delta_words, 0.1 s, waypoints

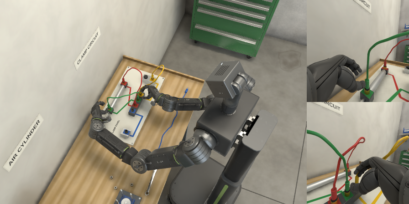R -78 1492 965, -72 67 16, -10 -34 94, 24, tips 13 22 104, 20 57 105, 5 59 106, -8 34 55, -18 33 49. L -292 1492 880, 39 67 64, 60 34 -72, 22, tips 12 -22 104, 20 -57 105, 5 -57 105, -8 -34 56, -18 -33 49. Base. Camera 1600, -1 85 52, 100 1 0

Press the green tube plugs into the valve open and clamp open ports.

R right 23 up 4 away 5 tipaway 1 close 1t500500500i500501500m500499499r500499501l500500501 L right 2 up 4 near 17 cw 1 tipleft 1 open 1t500500500i500500500m500500500r500500500l501500501 B500500500
